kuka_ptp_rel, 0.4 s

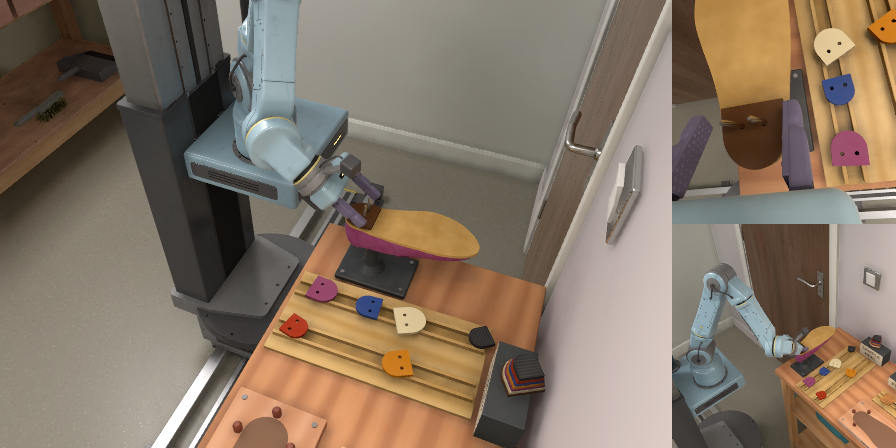R joints 38 20 -24 130 78 58 27, 407 -307 975, 78 2 -62, 2 -100 0, 61. Torso joints 468. Base. Camera 630 -936 1635, -27 65 -71, 92 39 1

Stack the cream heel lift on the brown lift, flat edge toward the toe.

PTP_REL {A1 -0.27, A2 -1.19, A3 -0.12, A4 -7.59, A5 -10.52, A6 2.43, A7 9.82}
